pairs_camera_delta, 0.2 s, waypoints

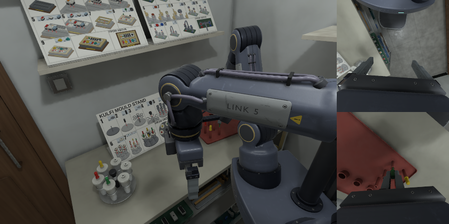R 308 51 1063, 4 85 53, -39 50 -77, 11. L 46 146 434, 9 85 51, 11 50 -86, 110. Base. Camera 727, -9 -85 -51

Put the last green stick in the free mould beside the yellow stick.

R: position x=-17 y=-46 z=-29 rotation rx=-0.1 ry=+0.0 rz=+0.0 grip=-11 | L: position x=+0 y=+0 z=+0 rotation rx=+0.1 ry=+0.0 rz=+0.0 | base forward=+0 left=+0 turn_left=+0.0
